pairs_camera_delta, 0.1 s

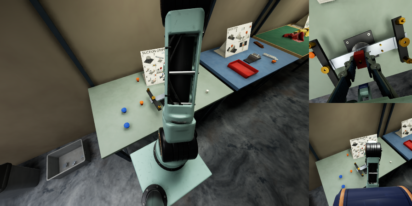R 107 -126 769, -1 57 82, 93 -30 22, 25. Base. Head -27 55. Camera 719, 0 -57 -82

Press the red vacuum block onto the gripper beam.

position x=+43 y=-7 z=+17 rotation rx=+0.0 ry=-1.6 rz=-3.2 grip=-25 | head pan=+0.1 tilt=+0.0
